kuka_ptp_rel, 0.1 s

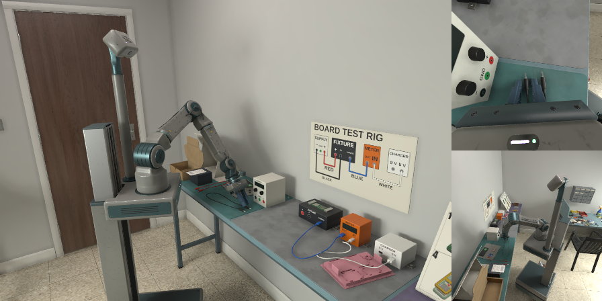R joints -62 62 -39 119 6 6 -96, 507 108 29, 36 -41 -84, -75 -66 0, 20. Torso joints 599. Base. Camera 332 -1324 701, 6 97 -26, 100 -7 -4

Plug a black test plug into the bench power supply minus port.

PTP_REL {A1 0.23, A2 0.69, A3 0.32, A4 -0.38, A5 0.07, A6 -0.29, A7 0.26}
